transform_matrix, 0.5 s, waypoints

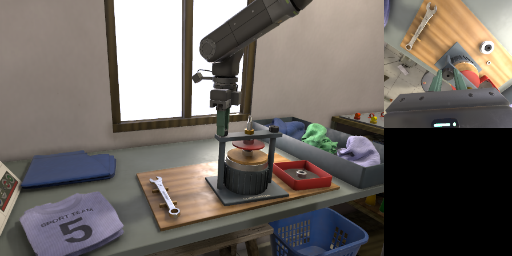R 585 194 210, 0 -1 -100, 62 -79 1, 28. Base. Camera -19 618 423, 85 -45 -28, -47 -88 2
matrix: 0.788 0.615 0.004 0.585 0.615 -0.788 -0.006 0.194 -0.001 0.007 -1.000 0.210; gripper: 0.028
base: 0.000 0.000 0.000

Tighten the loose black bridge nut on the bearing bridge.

matrix: 0.745 0.667 -0.006 0.585 0.667 -0.745 -0.003 0.194 -0.006 -0.001 -1.000 0.209; gripper: 0.042
